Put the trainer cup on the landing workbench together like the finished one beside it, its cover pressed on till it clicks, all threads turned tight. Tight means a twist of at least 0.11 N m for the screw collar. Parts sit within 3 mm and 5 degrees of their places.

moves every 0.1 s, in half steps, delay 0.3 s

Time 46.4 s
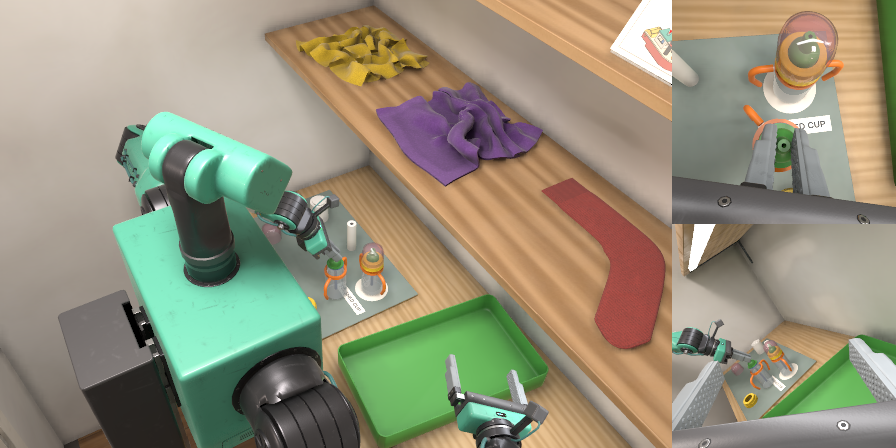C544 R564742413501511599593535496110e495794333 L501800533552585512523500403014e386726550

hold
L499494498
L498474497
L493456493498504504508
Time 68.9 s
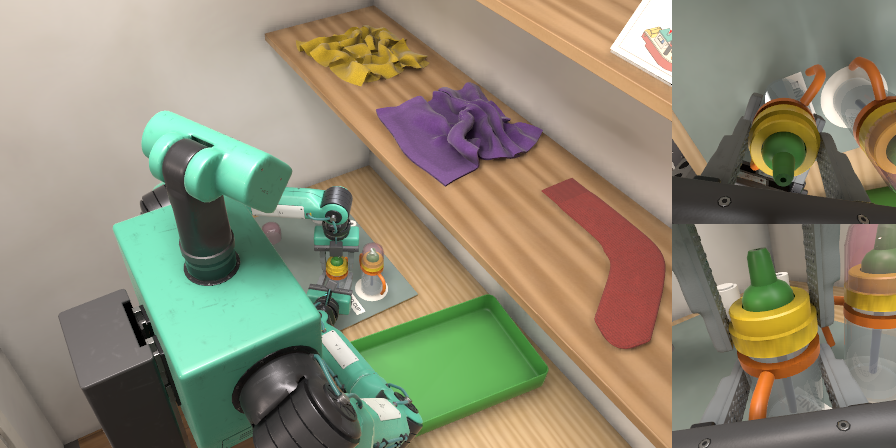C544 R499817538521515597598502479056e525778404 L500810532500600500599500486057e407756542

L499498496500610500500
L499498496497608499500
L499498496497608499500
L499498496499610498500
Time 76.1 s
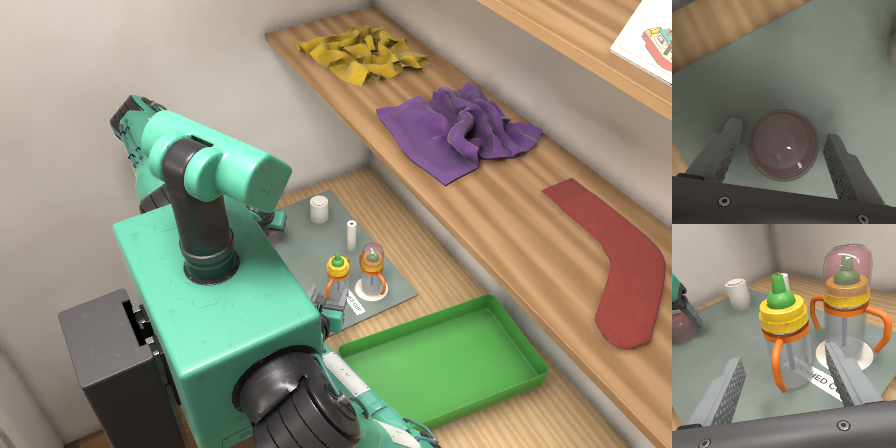C544 R495806515521521596598500479070e535781386 L452831586508590543598500481072e387710555

hold
hold
hold
hold
L501496497500500500495
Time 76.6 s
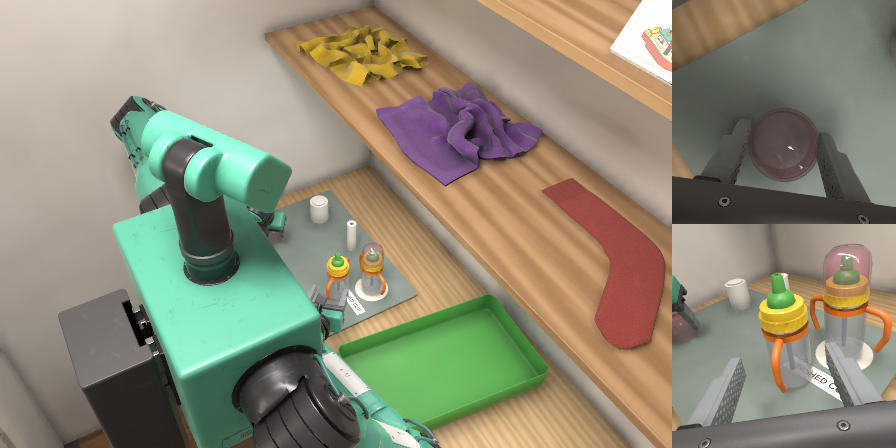C544 R495806515521521596598500479070e535781385 L452832586508590543598500481056e387711555

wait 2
L499498498
L499494498502500499490
L499472496
L504448492500502500500
L517426479500506500500
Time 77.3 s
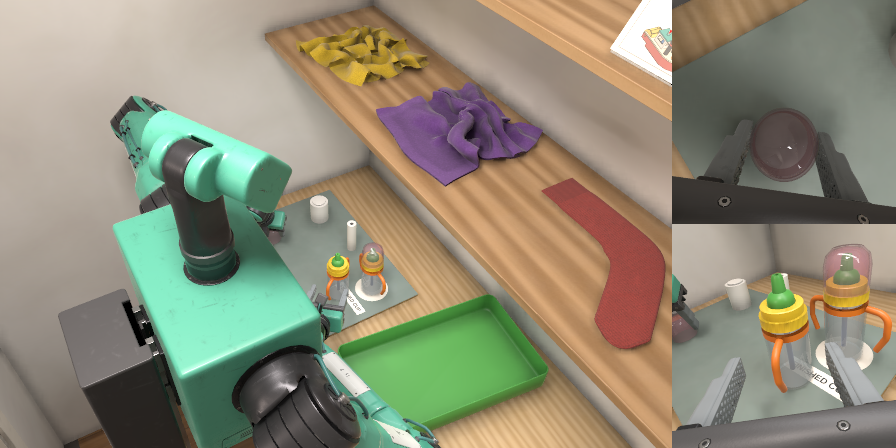C544 R495806515521521596598500479070e535781385 L452831586508590543598500481054e387711555

L532416462500512500500
L545422448500516500500
L553432440500520500500
L562438431500524500500
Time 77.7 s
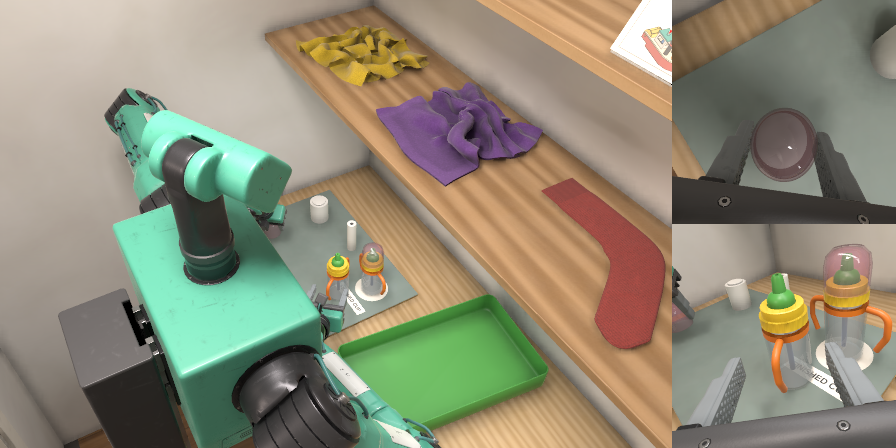C544 R495806515521521596598500479070e535781385 L453822585510590543598500479052e385704554

L564446427500524500500
L568450425500526500500
L568452425500526500500
L566454426500526500500
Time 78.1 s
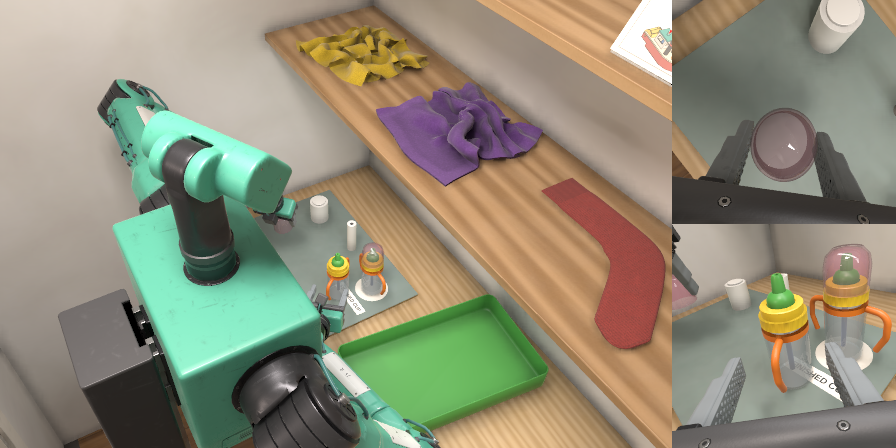C544 R495806515521521596598500479070e535781385 L464807573515590541594500466052e383699554

L565456425500524500500
L563456426499524498500e536534510
L563460426499524498500e542534512
L564468427500524500500
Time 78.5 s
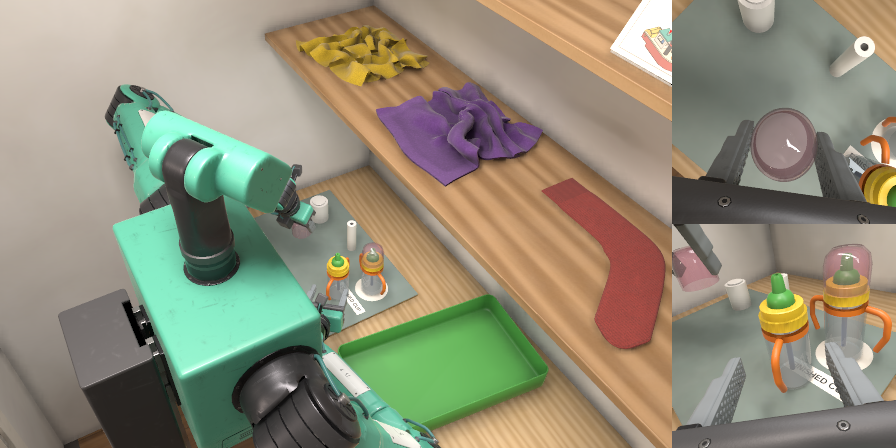C544 R495806515521521596598500479070e535781386 L479797557523590538586500448052e386704555

L561482430500524500500
L548502443500520500500
L532522459500514500500
L516538477
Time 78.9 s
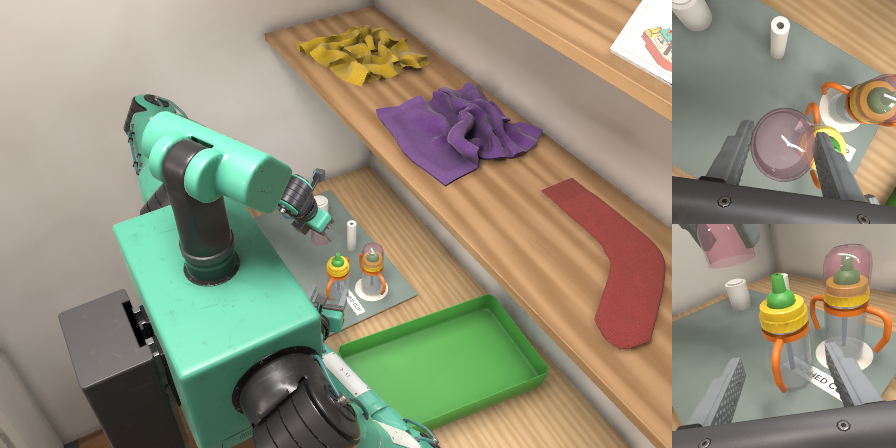C544 R495806515521521596598500479070e535782386 L493789542529590533575500434052e395712558

L504542492
L499526496
L498508497
hold
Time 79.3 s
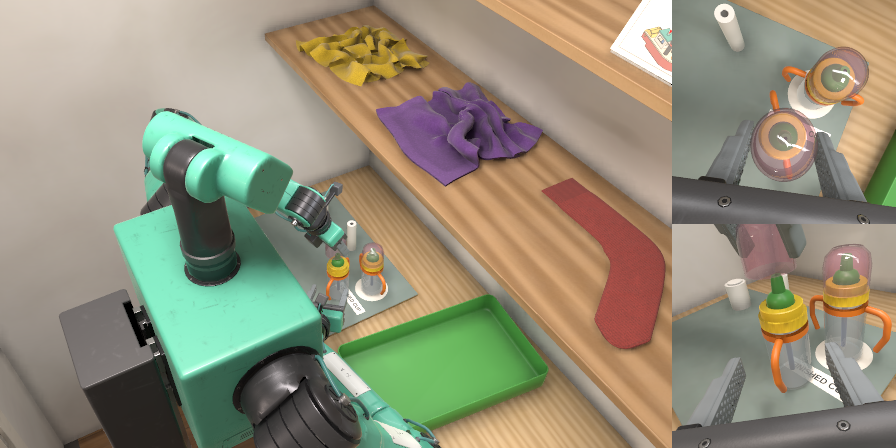C544 R495806515521521596598500479070e535782386 L501793533532590530567500426052e403722558

hold
L502512496
L503524498
L503518498
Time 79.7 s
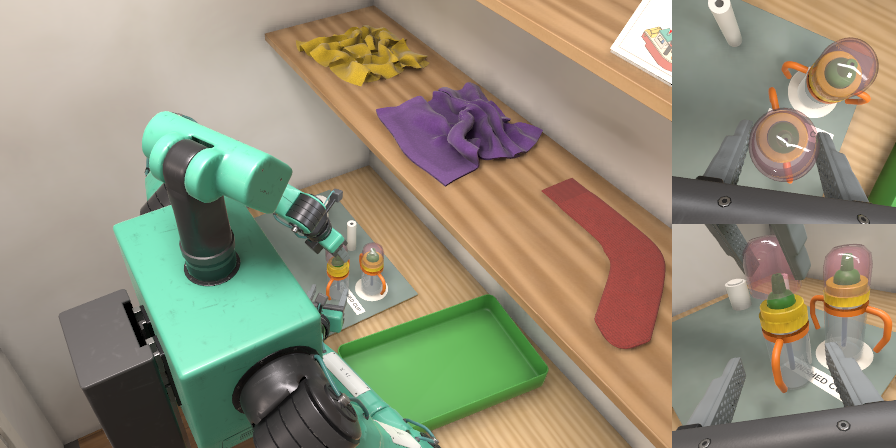C544 R495806515521521596598500479070e535782386 L501796533533590530568500426055e403723558

hold
hold
hold
L498498497
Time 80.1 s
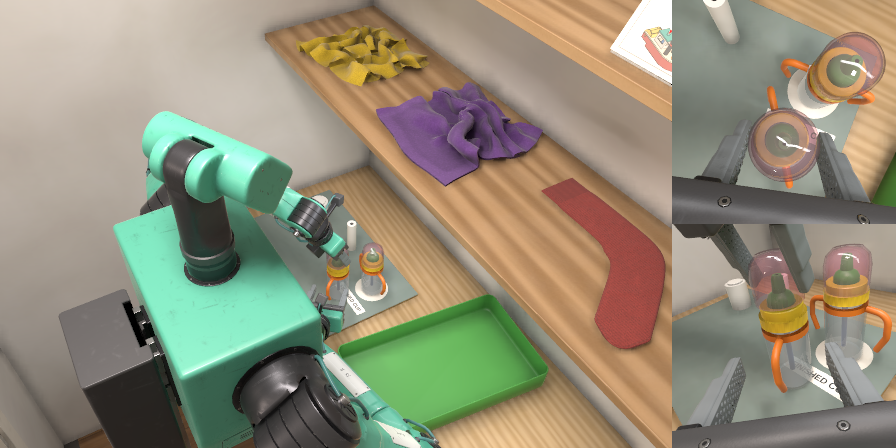C544 R495806515521521596598500479070e535782386 L501800533533590530567500426056e404725558

L498502497
L499508498
L499512498
L501508497
L498504497
